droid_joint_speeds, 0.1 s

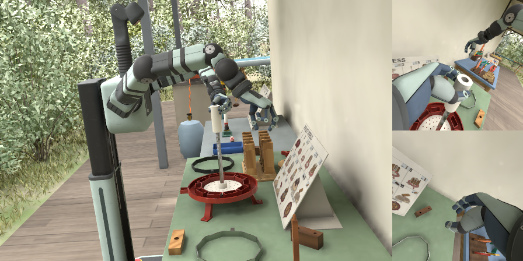R joints 139 50 33 57 56 -18 -59, 574 -549 387, 1 1 -100, 92 -39 0, 30, tips 13 18 105, 20 61 105, 5 61 105, -8 33 56. L joints 106 9 69 96 -3 1 3, 429 -238 387, -47 -81 -34, -87 50 0, 28, tips 13 -18 104, 20 -58 105, 5 -59 105, -8 -36 47. Torso joints 755. Base. Camera 466 -1730 686, -8 97 -24, 99 5 -10

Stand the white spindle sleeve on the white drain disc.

[0.00, 0.00, 0.00, 0.00, 0.00, 0.00, 0.00, 0.62, 0.000, 0.000, 0.000, 0.000, 0.000, 0.000, 0.000, 0.000, 0.000, 0.000, 0.000, 0.000, -0.23, -0.07, -0.14, -0.08, -0.16, 0.06, -0.20, 0.83, 0.000, 0.000, 0.000, 0.000, 0.000, 0.000, 0.000, 0.000, 0.000, 0.000, 0.000, 0.000, 0.000, 0.000, 0.000, 0.00]
